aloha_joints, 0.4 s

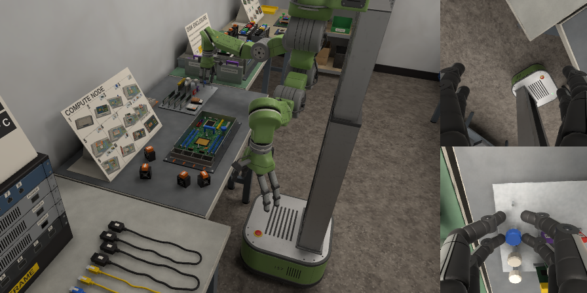R joints 11 25 23 49 139 121 39, 602 -299 46, 0 0 -100, 2 100 0, 19, tips 18 -17 146, 18 17 146, -18 19 146, -18 -20 146. L joints 86 -17 84 49 67 -156 126, 115 607 179, 0 0 -100, 81 -58 0, 126, tips 18 74 147, 18 -74 147, -18 -74 147, -18 74 147. Torso joints 740. Base. Camera -8 1360 863, 24 -78 -58, -94 -33 4
[1.493, -0.295, 1.458, 0.855, 1.170, -2.719, 2.195, 1.00, 0.018, 0.074, 0.147, 0.018, -0.074, 0.147, -0.018, -0.074, 0.147, -0.018, 0.074, 0.147, 0.193, 0.445, 0.409, 0.857, 2.417, 2.111, 0.679, 0.15, 0.018, -0.017, 0.146, 0.018, 0.017, 0.146, -0.018, 0.019, 0.146, -0.018, -0.020, 0.146, 0.740, 0.000, 0.000, 0.000]

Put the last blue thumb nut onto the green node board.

[1.493, -0.295, 1.458, 0.855, 1.170, -2.719, 2.195, 1.00, 0.018, 0.074, 0.147, 0.018, -0.074, 0.147, -0.018, -0.074, 0.147, -0.018, 0.074, 0.147, 0.192, 0.430, 0.462, 0.868, 2.371, 2.189, 0.633, 0.15, 0.018, -0.018, 0.147, 0.018, 0.018, 0.147, -0.018, 0.018, 0.147, -0.018, -0.018, 0.147, 0.740, 0.000, 0.000, 0.000]
